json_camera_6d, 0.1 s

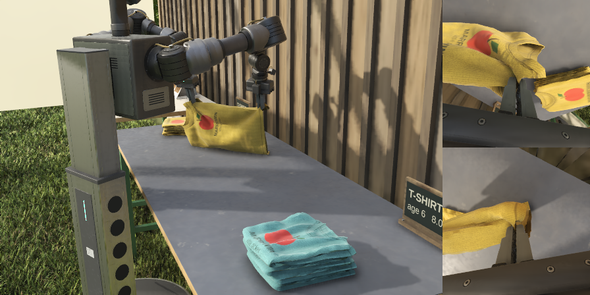R 174 -181 2110, 8 86 50, 86 20 -47, 4. L -137 -224 2281, 22 86 46, -77 -13 62, 4. Base. Camera 673, -3 -96 -29
{"right": {"position": [0.174, -0.181, 2.110], "rotation": [0.506, -0.466, 0.726, 0.859, 0.198, -0.472], "gripper": 0.004}, "left": {"position": [-0.137, -0.224, 2.281], "rotation": [-0.594, 0.490, -0.637, -0.774, -0.132, 0.620], "gripper": 0.004}, "base": [0.000, 0.000, 0.000]}

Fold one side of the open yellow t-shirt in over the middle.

{"right": {"position": [0.160, -0.144, 2.094], "rotation": [0.511, -0.428, 0.746, 0.858, 0.193, -0.477], "gripper": 0.001}, "left": {"position": [-0.151, -0.188, 2.266], "rotation": [-0.602, 0.452, -0.659, -0.774, -0.128, 0.620], "gripper": 0.001}, "base": [0.000, 0.000, 0.000]}
